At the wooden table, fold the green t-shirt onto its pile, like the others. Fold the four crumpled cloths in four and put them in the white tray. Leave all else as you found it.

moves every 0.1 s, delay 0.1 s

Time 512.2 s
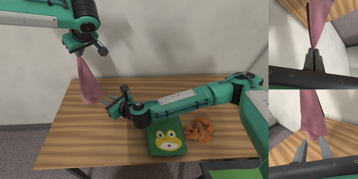C546 R468614346430533563567501574030e596581327 L443571369455579541432500427002e388507302 E497546

R516503486
R516503485501500501500
R510501490501500501500
R505501494501500501500
L500499499
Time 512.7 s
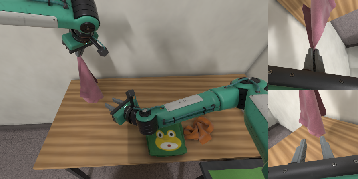C546 R473615341430531564567501574033e601585324 L443571370455579542432500427002e388507302 E497546

hold
hold
hold
hold
R499499500
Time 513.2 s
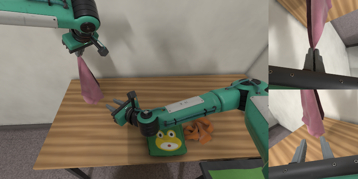C546 R473616341430531564567501574033e602585323 L443571369455579541432500427002e388507302 E497546

hold
hold
hold
hold
hold
